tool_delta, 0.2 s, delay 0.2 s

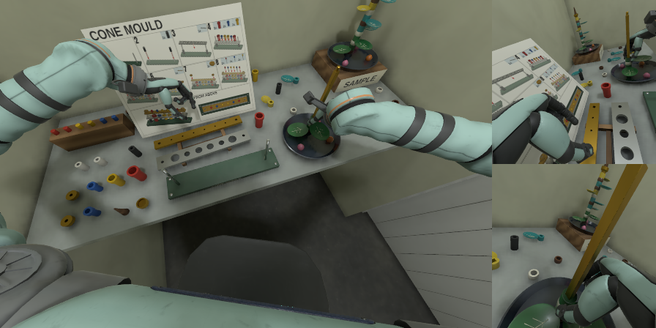R 202 392 359, -30 91 30, 69 -1 72, 16, tips 13 19 105, 13 58 105, 6 38 53. L -174 335 344, 36 91 -22, -52 0 -85, 21, tips 13 -16 105, 13 -62 105, 5 -37 62. Base. Camera 465, -2 89 46, 100 3 0

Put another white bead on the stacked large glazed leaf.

R499503495499500500506t500496500i500504500m500499508 L500500500500500500499t500500500i500500500m500500500 B500500500
